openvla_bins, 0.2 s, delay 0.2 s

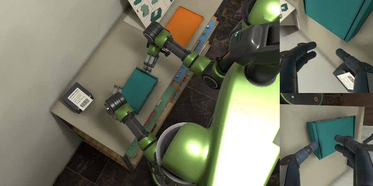R 56 -133 1539, -18 79 58, -47 45 -76, 35, tips 0 -27 145, 12 25 146, -12 25 146. L -121 4 1490, 0 -44 90, -30 86 42, 42, tips 0 29 145, 12 -29 146, -12 -30 146. Base. Camera 2325, -5 -36 -93

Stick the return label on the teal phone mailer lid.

111 120 130 122 127 123 60 128 130 128 128 127 128 128 127 128 117 137 123 127 117 79 67 128 129 128 128 128 128 128 127 128 128 128 128
